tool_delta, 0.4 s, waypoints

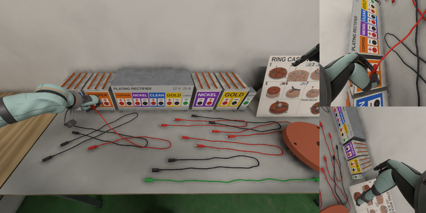R 409 164 287, 27 96 11, -36 0 93, 61, tips 13 -11 103, 13 89 104, 5 37 63. L -300 405 384, -32 89 32, -70 0 -71, 2, tips 15 -28 90, 15 -48 91, 5 -38 52. Base. Head 0 34. Camera 507, 0 72 70, 100 0 0

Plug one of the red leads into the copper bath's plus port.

R500499499500500500499t500500500i500500500m500500501 L523502511520502540498t500486493i503515489m500500500 B500500500
